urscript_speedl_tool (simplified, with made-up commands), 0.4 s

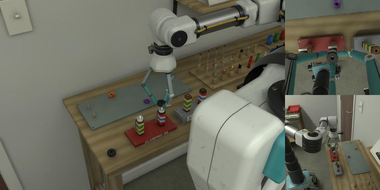R 61 635 765, 0 100 -1, 100 -1 -8, 25, tips 0 -19 198, 16 9 199, -16 9 199. Camera 748, -1 62 79, 100 1 0

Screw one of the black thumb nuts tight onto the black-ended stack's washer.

speedl(in_tool([0.000, 0.000, 0.000, 0.01, 0.00, -0.03]), a=5)
rq_move(240)
set_thumb([0.000, 0.000, 0.000])
set_index([0.000, 0.000, 0.000])
set_middle([0.003, 0.002, 0.000])
